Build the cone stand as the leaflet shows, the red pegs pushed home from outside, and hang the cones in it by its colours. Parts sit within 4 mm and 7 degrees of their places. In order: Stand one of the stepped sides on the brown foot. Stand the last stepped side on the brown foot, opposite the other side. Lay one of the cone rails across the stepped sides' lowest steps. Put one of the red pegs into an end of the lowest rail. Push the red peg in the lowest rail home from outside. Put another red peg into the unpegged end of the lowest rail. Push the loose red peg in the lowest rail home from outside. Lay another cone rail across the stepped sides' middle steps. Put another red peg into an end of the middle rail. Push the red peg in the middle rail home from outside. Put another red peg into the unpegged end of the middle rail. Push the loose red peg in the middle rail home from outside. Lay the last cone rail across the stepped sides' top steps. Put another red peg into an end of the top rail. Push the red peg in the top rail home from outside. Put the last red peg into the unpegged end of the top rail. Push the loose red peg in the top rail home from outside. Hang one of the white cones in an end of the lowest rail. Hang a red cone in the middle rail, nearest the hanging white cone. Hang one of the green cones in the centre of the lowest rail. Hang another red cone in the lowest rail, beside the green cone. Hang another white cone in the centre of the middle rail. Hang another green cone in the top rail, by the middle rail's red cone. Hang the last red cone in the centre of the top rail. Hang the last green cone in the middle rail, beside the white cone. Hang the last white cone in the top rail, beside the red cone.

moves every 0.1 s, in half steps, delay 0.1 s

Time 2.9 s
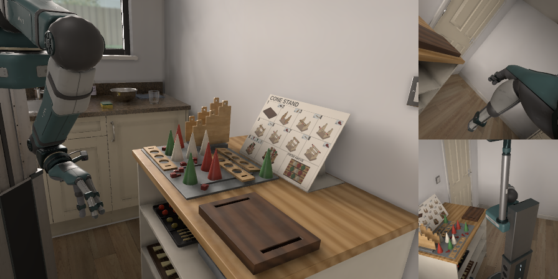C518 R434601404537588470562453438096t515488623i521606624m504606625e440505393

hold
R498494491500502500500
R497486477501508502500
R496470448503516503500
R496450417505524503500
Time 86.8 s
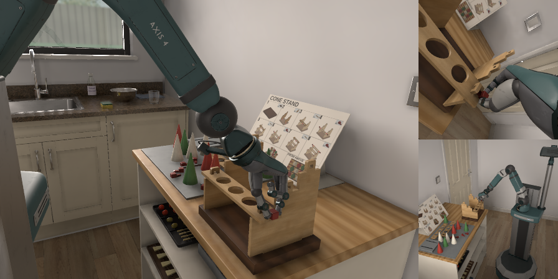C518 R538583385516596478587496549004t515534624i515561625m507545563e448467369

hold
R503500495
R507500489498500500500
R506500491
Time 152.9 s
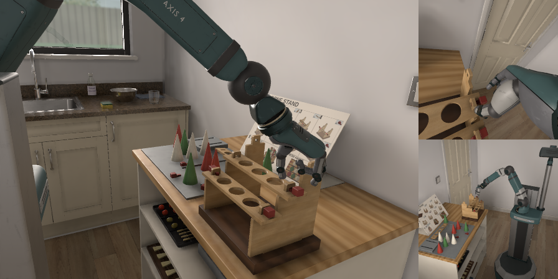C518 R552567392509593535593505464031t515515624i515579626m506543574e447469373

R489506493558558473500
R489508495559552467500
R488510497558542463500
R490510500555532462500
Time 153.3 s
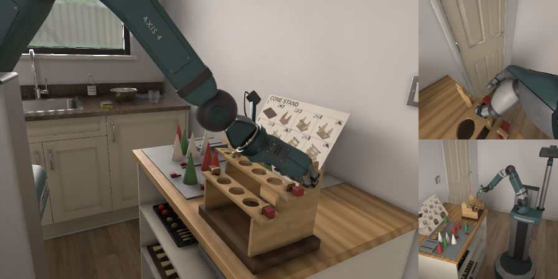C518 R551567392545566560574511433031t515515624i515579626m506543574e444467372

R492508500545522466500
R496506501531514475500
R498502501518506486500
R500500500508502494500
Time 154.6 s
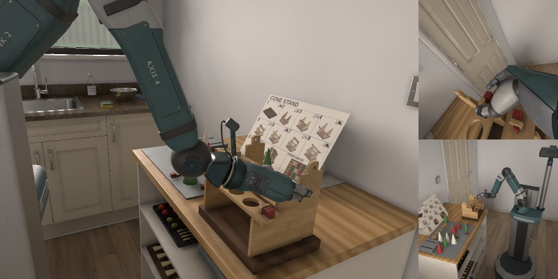C518 R550572392566534567567515427030t515515624i515578626m506543574e455475374

R500510500
Rt500505500i500495500
R498500501t500506499i501492499m500500499
R495500503501500502500t500504500i500494500m500501500
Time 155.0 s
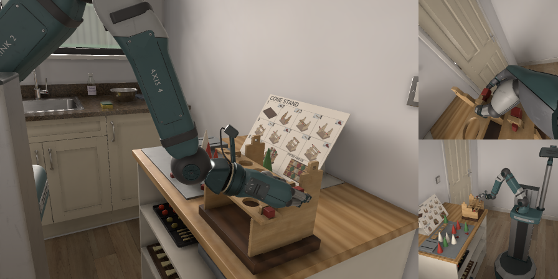C518 R550575392566534567567515427030t515516624i515578626m506543574e457477374

R495500503503500503500t499500500i500498500
R495500503503500503500t500507499i501491498m500500499
R497500505503500503500t501516497i502483496m500500497
R497500505503500505500t502526494i503475493m500500497
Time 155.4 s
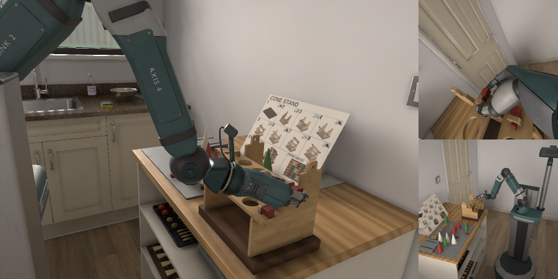C518 R549575393566534567566517427025t515519624i515573626m506544574e456476374

Rt503527493i503474492m500500497
Rt503526492i503475492m500500497
Rt502520494i502480493m500500497
Rt502521494i502479493m500500497
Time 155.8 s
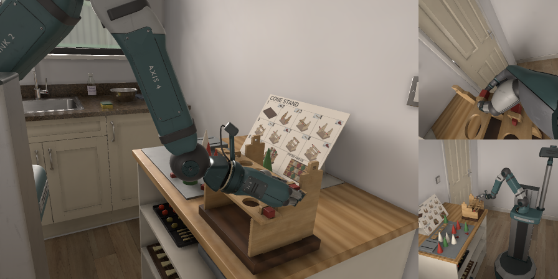C518 R549575394565534568566519427013t516526623i516566625m506544569e455475374

Rt502522493i502477492m500500497
Rt503525492i504475491m500500497
Rm500500497
R500500502502500500500i504475491
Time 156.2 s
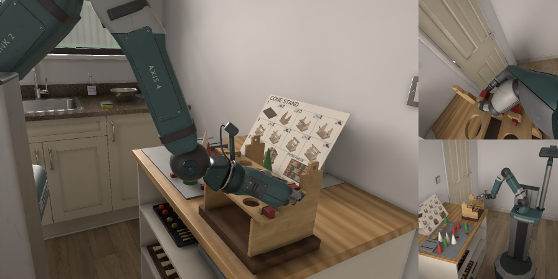C518 R549575393565534568566519427013t515526624i515566625m506544566e455475374

Rm500501498
hold
R500500502
hold
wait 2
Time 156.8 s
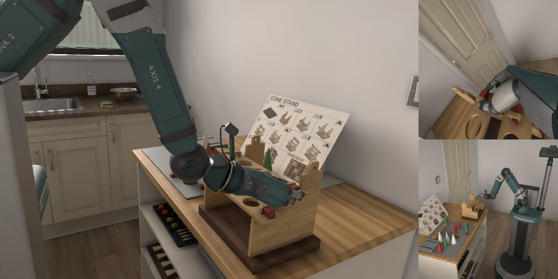C518 R549575393565534568566519427014t515527624i517566625m506545563e455476374

R497500505
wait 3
Rt502512497i501487497
Rt500499500i500499500
Rt500498500i500502500
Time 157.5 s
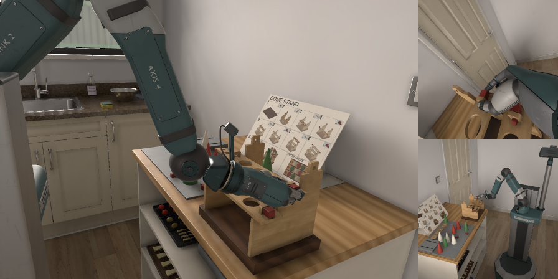C518 R549575394565534568566519427014t516527624i517566625m506545563e455475374

Rt500496500i500503500
Rt500498500
hold
R500492500i500501500
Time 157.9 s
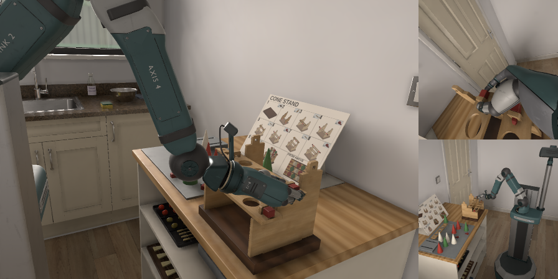C518 R549575394565534568566520427019t515523624i517570625m506545563e455475374

R500480500
R497468505498498501500t500493500i500507500m500499504
R489460512495496505500i499507500m500499506
R477464525489490512500m500500506
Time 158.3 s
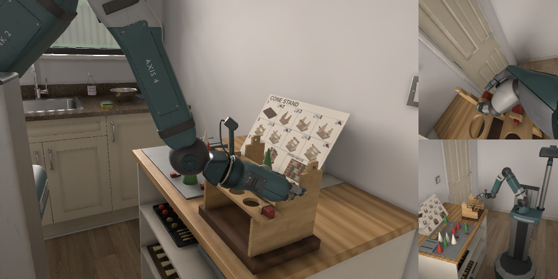C518 R548571394565534568566519427022t515521624i517572626m506544564e452473374

R463472542481484518500i499502500m500500506
R454480555474476523500i499501500m500500505
R448482563469470525500m500500504
R447482565467468525500
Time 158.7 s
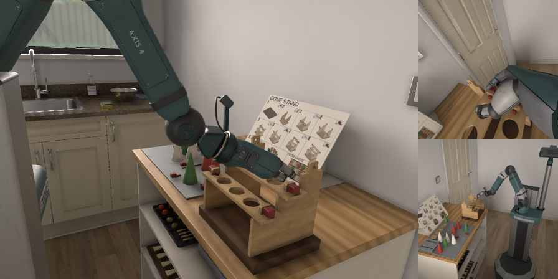C518 R541566402552550569572518433029t515516624i516577626m506544572e441465375

R450484562470466524500m500500501
R461488552475470519500
R472492539483478512500
R484494523490488506500
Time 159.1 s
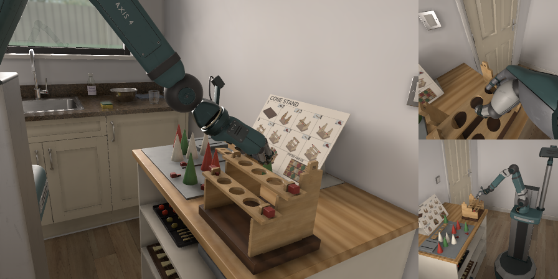C518 R530563414527571565583518446030t515516624i515578625m506544574e431460377

hold
hold
R500502502500500500500
hold
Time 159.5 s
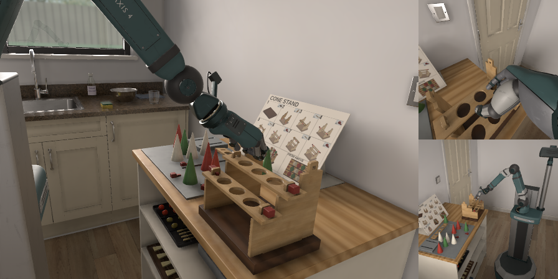C518 R528563416522575563585518450030t515516624i515578625m506544574e429460377

R500500500 B504500502
B517500508
B533501517
B544501526
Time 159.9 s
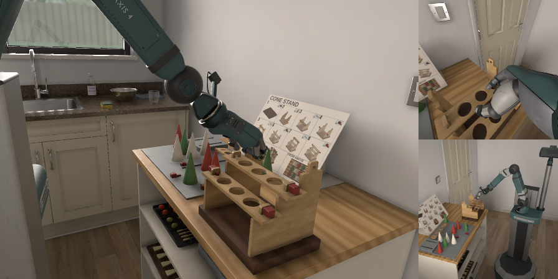C518 R527563418521574563585518451030t515516624i515578625m506544574e428460380

R496500507 B545501526
B538501521
B523501514
R503500495
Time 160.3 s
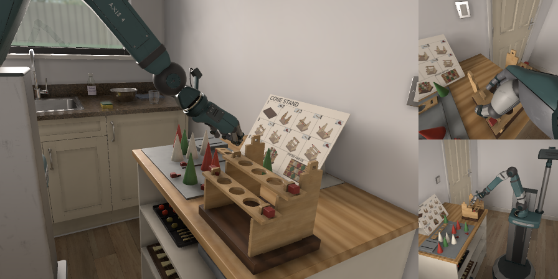C518 R516563442517575564588517456030t515516624i515578625m506544574e419460397

R503500495
hold
hold
hold
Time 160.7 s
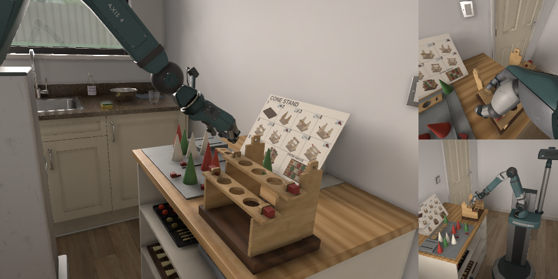C518 R514563446516574565589518457030t515516624i515578625m506544574e418460399

hold
hold
hold
hold
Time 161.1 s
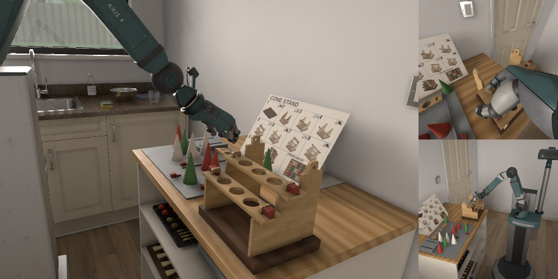C518 R514563446516575565589518457030t515516624i515578625m506544574e418460399

R497504512493492502500 B500500500
R495508528486482505500
R491516555473466508500
R485524579463448509500
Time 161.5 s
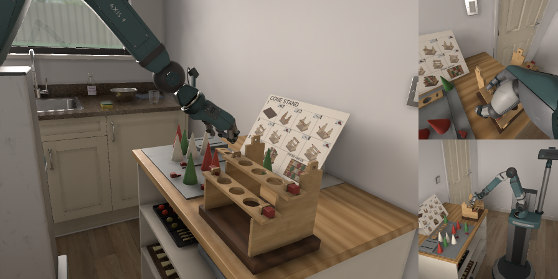C518 R513564449511578562591517462030t515516624i515578625m506544574e419460400

R482530590455432508500
R477532593452424503500
R470536589453418497500
R464540582459414492500
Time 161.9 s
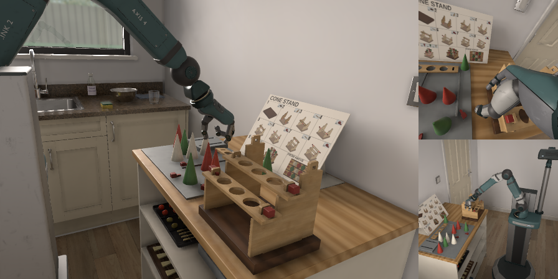C518 R508571465485593533599516501030t515516624i515578625m506544574e426465409

R456542572462412487500
R450546564465412481500
R443552558471412476500
R436558552474412471500
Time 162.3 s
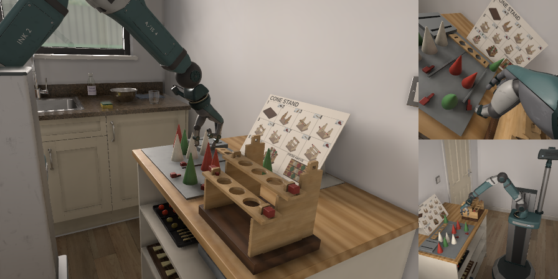C518 R500580478486599494582515556030t515516624i515578625m506544574e430471419

R425566546477412468500
R420570542482416465500
R419572538489422462500
R424568533492432463500
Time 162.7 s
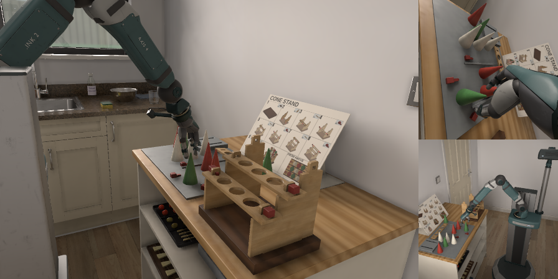C518 R487593487519596478536515592030t515516624i515578625m506544574e427474427

R441552525497452470500
R461532515498470481500
R480516507500486492500
hold
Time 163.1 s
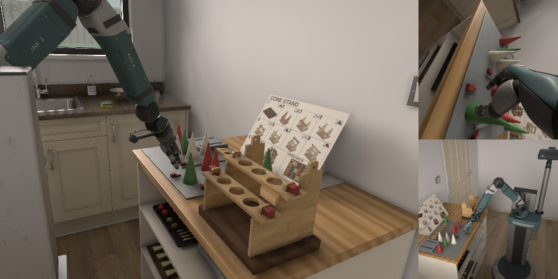C518 R476604492546588486503514599030t515516624i515578625m506544574e425477434

hold
hold
R500512502
R500528502
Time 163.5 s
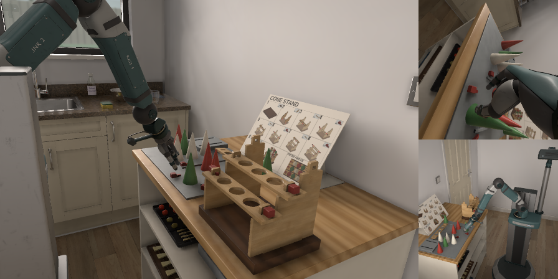C518 R475605493547587487501514599030t515516624i515578625m506544574e425478435

R500538502
R502538499
R506526493500502500500
R510512486500504500500
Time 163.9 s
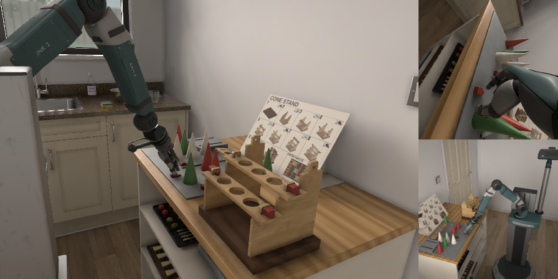C518 R475612493547587487501514599030t515516624i515578625m506544574e428482438

R511504480500506500500
R511500478500506500500
R511500478500506500500
R508500475
